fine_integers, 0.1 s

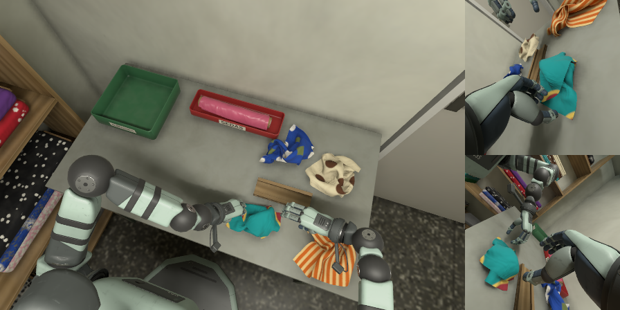R 424 -289 148, 8 49 -87, 15 85 50, 60, tips 12 3 105, 18 76 105, 4 75 105, -10 76 102. L 396 -116 51, 1 -1 -100, -75 66 -1, 34, tips 13 -16 104, 18 -62 105, 3 -63 106, -11 -63 102. Base. Camera 220 -182 957, 39 15 -91, 34 -94 -1
42420,-28914,14783,2628,29856,7931,5975,1236,315,10452,1772,7556,10548,356,7542,10549,-1049,7602,10219,39584,-11562,5126,-12930,28513,-162,3388,1286,-1612,10446,1766,-6221,10536,305,-6300,10554,-1069,-6290,10241,0,0,0

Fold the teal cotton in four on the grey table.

42438,-28888,14784,2629,29857,7929,6014,1244,264,10450,1765,7522,10544,361,7497,10551,-1042,7569,10216,39754,-11394,4955,-15127,27393,-219,3365,1278,-1629,10445,1741,-6306,10573,303,-6360,10552,-1072,-6278,10241,2,7,-2
